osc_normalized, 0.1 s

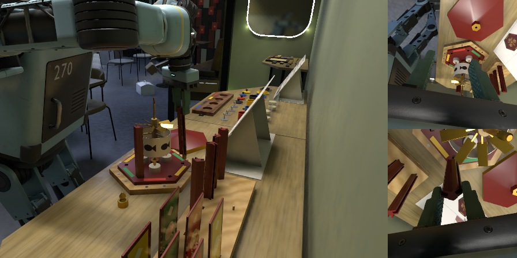R 433 -19 219, 7 6 -100, -74 68 -1, 28. L 357 353 319, -13 -40 -91, 95 -32 1, 50. Base. Camera 533 -796 468, -7 93 -37, 99 10 4

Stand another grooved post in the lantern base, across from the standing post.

[-0.094, 0.120, -0.012, -0.045, 0.014, 0.176, 1.00, 0.000, 0.000, 0.000, 0.000, 0.000, 0.000, 0.08, 0.000, 0.000, 0.000]
